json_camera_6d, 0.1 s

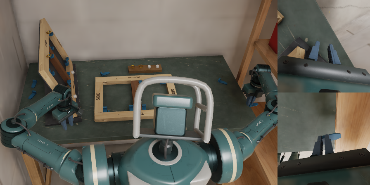R 567 53 1577, -4 74 67, 96 -15 22, 8. L -331 153 1443, -4 73 68, -65 50 -57, 26. Base. Camera 1149, 4 -74 -67
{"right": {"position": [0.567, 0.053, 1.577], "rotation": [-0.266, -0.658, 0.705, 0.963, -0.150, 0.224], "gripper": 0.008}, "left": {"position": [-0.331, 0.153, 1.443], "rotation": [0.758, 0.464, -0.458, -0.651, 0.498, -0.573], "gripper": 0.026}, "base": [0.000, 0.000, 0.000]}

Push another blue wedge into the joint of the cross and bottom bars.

{"right": {"position": [0.567, 0.053, 1.577], "rotation": [-0.266, -0.657, 0.705, 0.963, -0.150, 0.223], "gripper": 0.000}, "left": {"position": [-0.363, 0.152, 1.436], "rotation": [0.723, 0.491, -0.486, -0.690, 0.470, -0.551], "gripper": 0.026}, "base": [0.000, 0.000, 0.000]}
